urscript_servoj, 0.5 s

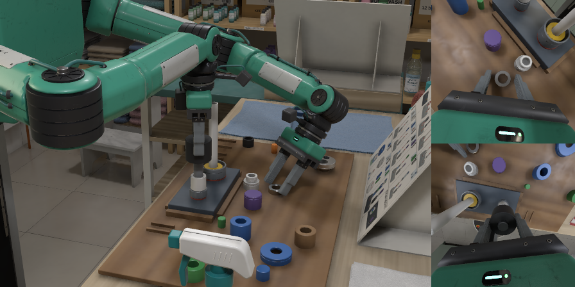R joints 86 28 -86 110 -93 93 61, 511 -58 156, 0 0 -100, 35 -94 0, 51. L joints 71 17 -79 55 107 -91 79, 657 55 33, -43 -38 -82, -68 74 1, 52. Torso joints 692. Base. Camera 860 -1105 619, -26 88 -39, 96 29 1
servoj([1.5000, 0.4900, -1.5026, 1.9176, -1.6206, 1.6215, 1.0661]) # right
rq_move(136) # right
servoj([1.2455, 0.2902, -1.3855, 0.9636, 1.8642, -1.5843, 1.3777]) # left
rq_move(135) # left
set_torso([0.692])
set_base([0.000, 0.000, 0.0000])

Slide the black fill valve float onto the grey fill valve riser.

servoj([1.4462, 0.4922, -1.5398, 1.9149, -1.6892, 1.5764, 1.0627]) # right
rq_move(159) # right
servoj([1.2449, 0.2920, -1.3858, 0.9649, 1.8629, -1.5827, 1.3775]) # left
set_base([0.000, 0.000, -0.0001])
